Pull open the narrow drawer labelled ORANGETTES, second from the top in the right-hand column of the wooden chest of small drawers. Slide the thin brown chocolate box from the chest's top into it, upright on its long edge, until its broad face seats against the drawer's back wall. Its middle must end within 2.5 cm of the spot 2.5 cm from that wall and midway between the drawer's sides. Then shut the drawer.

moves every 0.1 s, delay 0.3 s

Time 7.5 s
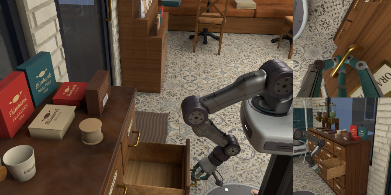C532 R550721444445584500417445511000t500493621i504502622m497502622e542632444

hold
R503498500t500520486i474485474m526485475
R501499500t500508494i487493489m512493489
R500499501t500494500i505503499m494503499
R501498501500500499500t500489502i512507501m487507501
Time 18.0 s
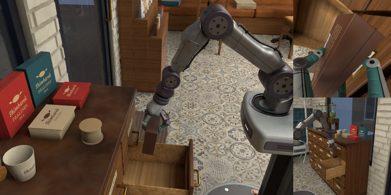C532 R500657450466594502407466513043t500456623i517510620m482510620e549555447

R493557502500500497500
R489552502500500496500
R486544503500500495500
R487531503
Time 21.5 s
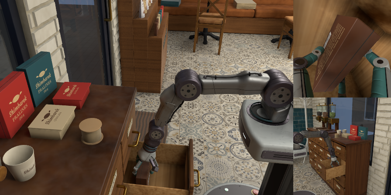C532 R492712451472596502405472513081t500451623i540523624m460523624e535608448

R534490497500500502500i490494500m510494500
R538502497500500503500t500506500i490494500m510494500
R535511497500500505500i490494500m510494500
R522522498500501507500t500504500i490494500m510494500
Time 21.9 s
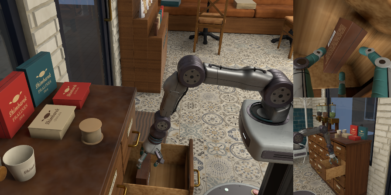C532 R499701450471596502405471513072t500460624i538522623m462522623e536594448

R509530500500501509500t500512500i489494500m511494500
R503534500500501510500t500513500i489494500m511494500
R501534500500501511500t500513500i489494500m511494500
R499532501500500511500t500506499i498499499m503498499
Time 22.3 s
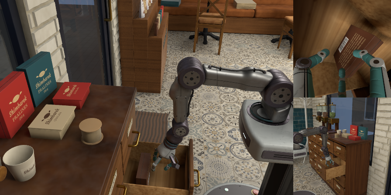C532 R510708449463593502408463514052t500465624i527515623m473516623e536596448

R497527501501500510500t500507498i492495497m508496497
R493517502500500509500t500506500i496498500m504498500
R488507502500501508500t500505499i493496498m506496498
R483503503500501508500t500510496i488493494m512493494
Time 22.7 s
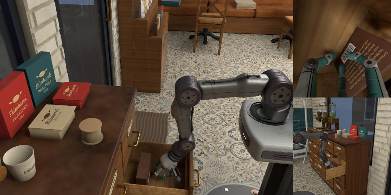C532 R510722449449586503415449514028t500479623i517510623m483510623e535614448

R479502504501500509500t500502499i498499499m502499499
R475501504501500510500t500505498i495497498m505497498
R472501504500501510500t500496503i507504504m493504504
R471502505500501509500
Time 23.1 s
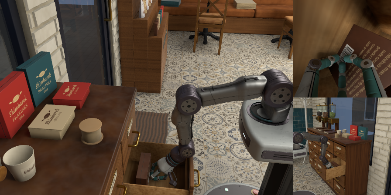C532 R503726450439579504422439515006t500488621i507504619m492505619e536623448

R471502505501500509500
R471501504501500509500m497502502
R471501504500501507500t500499500
R471501505500501506500
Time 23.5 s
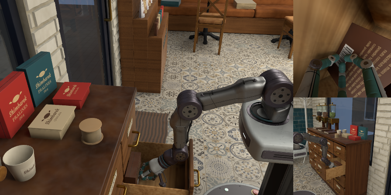C532 R491726452429570505431429515014t500486623i511507622m488507622e537629449

R472501505500500505500
R473501504501500503500
R476501504501500502500
R482500503
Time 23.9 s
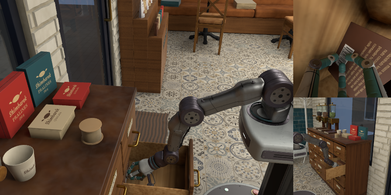C532 R478727454422562506439422515018t500484623i513507623m486508623e540636449

R489499502
R492499501
R494499501
R496499501
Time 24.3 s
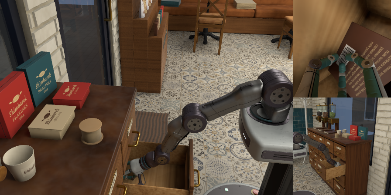C532 R469727455421560507441421514018t500484623i513508623m486508623e543643449

hold
hold
R505493499499500498500
R515485498499500495500t500494500i508505502m492505501
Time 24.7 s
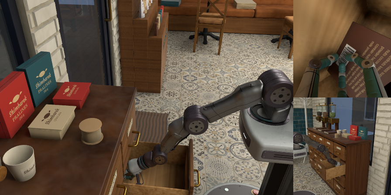C532 R467727455421561507441421514016t500484623i512507622m488507622e545646449

R529477497499500490500t500489500i511506501m489507500
R540469495498500487500i509505500m491505500
R547464494498500485500m495503500
R551462494499499483500
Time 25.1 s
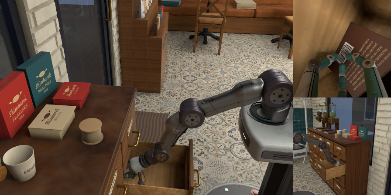C532 R471724455424565506437424514025t500481623i517510624m483510623e541638449

R552461494499498482500
R552462494499498482500
R552463494499498482500
R553463494499498482500
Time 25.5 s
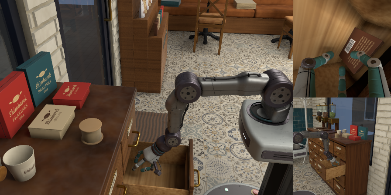C532 R491709452440580504421440515040t500473623i523513623m477513623e535610449

R553464494499499482500
R555467494499500482500
R557473493499500483500
R560480492499500483500
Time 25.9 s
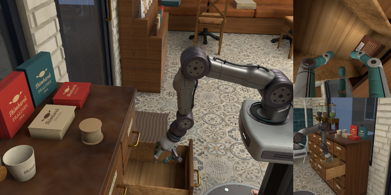C532 R514694449462592502408462513041t500473623i523514623m477513623e538587448

R561492492499500484500
R560505492499500486500
R552523493500500490500
R539536495
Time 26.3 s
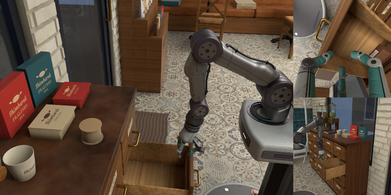C532 R538684445485599501402485514041t500473623i523514623m477514623e545571446

R520536499500500504500
R503527501500500511500
R492515502500500512500
R488505502500501510500
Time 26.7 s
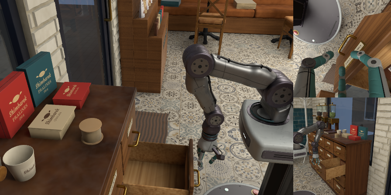C532 R558695443495600500401495514041t500473623i523514623m477514623e539583443

R487500503500501510500
R486500503500500511500
R484500503500500513500
R479500504500501516500
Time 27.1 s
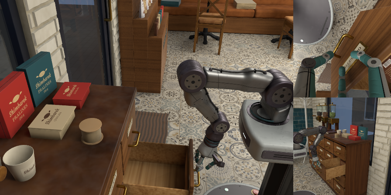C532 R554701443479598500403479514041t500473623i523514623m477514623e535596443

R476500504500501518500
R474500504500501521500
R470500505500501522500i504502501
R466500505500502522500i505503501m496503501
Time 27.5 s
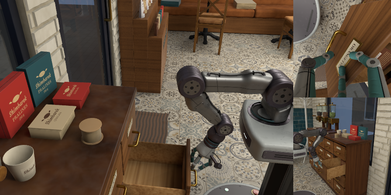C532 R548701444460592501409461515036t500473623i521512623m479512623e535603444

R459500506500502520500i506504502m494503502
R453500507501501518500i508504502m493504502
R448500508501501514500i509505502m492505502
R447499508501501511500i509505503m491505503
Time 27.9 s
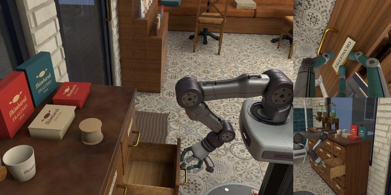C532 R536701446435576502425435516034t500473623i519511622m481511622e535614446

R446499508501501508500i510506503m490506503
R447498508501501505500i511506503m489506503
R449498508501500504500i512507503m488507503
R452498507501500503500i513507504m487507503
